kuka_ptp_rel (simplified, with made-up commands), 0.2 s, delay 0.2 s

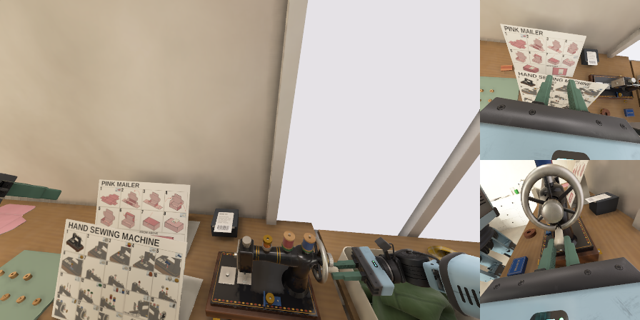R joints 80 67 -110 86 -1 61 -127, 402 -281 945, 7 97 -24, 100 -7 -1, 17. L joints 54 109 -22 128 -77 59 19, 374 413 1255, 67 -15 -73, -23 -97 0, 30. Torso joints 510. Base. Camera 115 1 1465, 89 2 -45, 2 -100 0

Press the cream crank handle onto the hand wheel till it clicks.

R: PTP_REL {A1 -0.08, A2 -0.12, A3 0.09, A4 0.31, A5 0.00, A6 -0.43, A7 0.03}
R: GRIP(9.4)
